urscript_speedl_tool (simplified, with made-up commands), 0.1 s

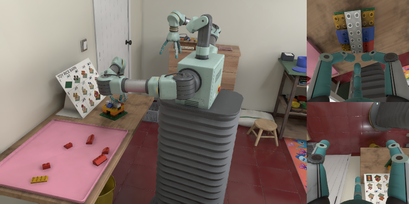R 144 446 1751, 0 100 0, -70 0 -71, 142, tips 0 -82 147, 71 41 147, -71 41 147. L -189 674 1431, 0 100 0, 16 0 99, 18, tips 0 18 133, 13 -8 132, -15 -10 132. Base. Camera 777, 1 42 91, 100 -3 0

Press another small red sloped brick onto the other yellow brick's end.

right: speedl(in_tool([-0.001, 0.006, -0.001, 0.00, 0.00, 0.00]), a=5)
right: rq_move(0)
right: set_thumb([0.000, 0.000, 0.000])
right: set_index([0.000, 0.000, 0.000])
right: set_middle([0.000, 0.000, 0.000])
left: speedl(in_tool([-0.071, -0.291, -0.003, -0.01, 0.00, 0.69]), a=5)
left: rq_move(223)
left: set_thumb([0.000, -0.012, 0.000])
left: set_index([0.000, 0.000, 0.000])
left: set_middle([0.000, 0.000, 0.000])
set_base([0.000, 0.000, 0.00])
